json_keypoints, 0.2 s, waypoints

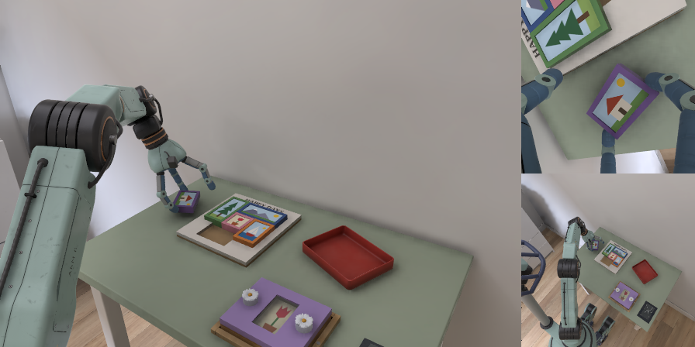R 548 249 45, 19 -34 -92, -47 80 -39, 99, tips 0 -64 146, 47 27 147, -46 27 147. Base. Camera -83 -428 534, 73 52 -44, 57 -82 -4
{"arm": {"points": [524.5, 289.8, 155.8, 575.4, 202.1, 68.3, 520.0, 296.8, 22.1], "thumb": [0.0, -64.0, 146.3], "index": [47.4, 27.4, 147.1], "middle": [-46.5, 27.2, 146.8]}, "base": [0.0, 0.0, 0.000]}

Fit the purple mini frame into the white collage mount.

{"arm": {"points": [507.6, 254.6, 179.8, 570.2, 184.0, 89.3, 506.4, 255.3, 49.0], "thumb": [0.0, -64.2, 146.4], "index": [33.8, 26.1, 146.4], "middle": [-32.8, 25.9, 145.9]}, "base": [-0.2, 0.2, 0.000]}
